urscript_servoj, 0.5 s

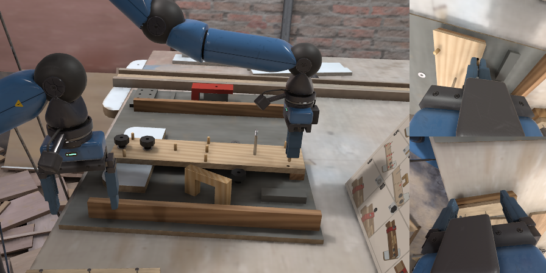R joints -13 -17 133 0 -113 -95, 321 -160 947, 6 1 -100, 95 31 6, 90. L joints 1 41 44 0 -85 11, 659 227 886, 0 0 -100, 22 -98 0, 7. Torso joints 758. Base. Camera 654 -749 1411, -19 87 -46, 98 22 2
servoj([-0.2284, -0.2887, 2.3173, -0.0014, -1.9693, -1.6585]) # right
rq_move(10) # right
servoj([0.0196, 0.7155, 0.7741, -0.0026, -1.4899, 0.1978]) # left
rq_move(237) # left
set_torso([0.758])
set_base([0.000, 0.000, 0.0000])

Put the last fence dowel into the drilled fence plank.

servoj([0.0186, 0.7229, 0.7161, -0.0029, -1.4389, 0.1988]) # left
rq_move(255) # left
